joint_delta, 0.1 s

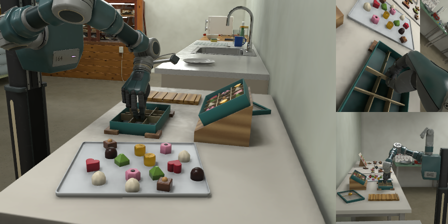R joints 109 15 -119 106 -89 98 -16, 470 -52 37, 1 0 -100, 20 -98 0, 0, tips 15 38 124, 24 52 126, 7 54 125, -10 41 62, -21 40 57. Torso joints 638. Base. Camera 992 -927 352, -42 86 -29, 90 44 3

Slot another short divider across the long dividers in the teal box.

R497497499499499499503499t500503500i499498500m500499499r500500500l500500500
